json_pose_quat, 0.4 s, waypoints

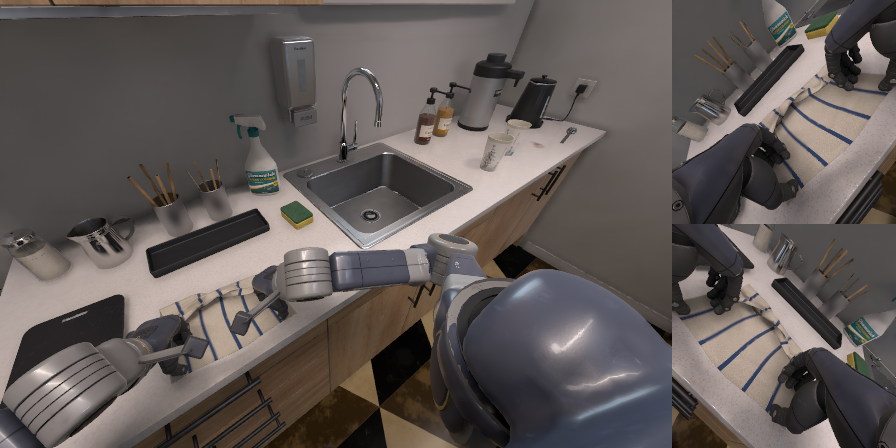R 416 -99 15, 0 0 -100, 98 22 0, 31, tips 15 23 124, 21 70 125, 4 69 125, -13 71 121, -28 72 109. L 421 84 15, 0 0 -100, -96 26 0, 31, tips 15 -24 124, 21 -69 126, 4 -70 125, -13 -70 122, -28 -73 109. Base. Camera 101 -47 513, 62 -42 -66, -56 -83 0
{"right": {"position": [0.416, -0.099, 0.015], "rotation": [0.000, -0.626, -0.779, 0.000], "gripper": 0.031, "thumb": [0.015, 0.023, 0.124], "index": [0.021, 0.070, 0.125], "middle": [0.004, 0.069, 0.125], "ring": [-0.013, 0.071, 0.121], "little": [-0.028, 0.072, 0.109]}, "left": {"position": [0.421, 0.084, 0.015], "rotation": [0.001, 0.606, -0.795, 0.002], "gripper": 0.031, "thumb": [0.015, -0.024, 0.124], "index": [0.021, -0.069, 0.126], "middle": [0.004, -0.070, 0.125], "ring": [-0.013, -0.070, 0.122], "little": [-0.028, -0.073, 0.109]}, "base": [0.000, 0.000, 0.000]}

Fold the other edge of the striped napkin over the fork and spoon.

{"right": {"position": [0.418, -0.099, 0.013], "rotation": [0.001, -0.627, -0.779, 0.001], "gripper": 0.022, "thumb": [0.015, 0.028, 0.124], "index": [0.021, 0.066, 0.125], "middle": [0.004, 0.064, 0.125], "ring": [-0.013, 0.066, 0.121], "little": [-0.028, 0.067, 0.109]}, "left": {"position": [0.423, 0.084, 0.011], "rotation": [0.003, 0.606, -0.795, -0.001], "gripper": 0.020, "thumb": [0.015, -0.029, 0.124], "index": [0.021, -0.064, 0.126], "middle": [0.004, -0.064, 0.125], "ring": [-0.013, -0.063, 0.122], "little": [-0.028, -0.068, 0.109]}}
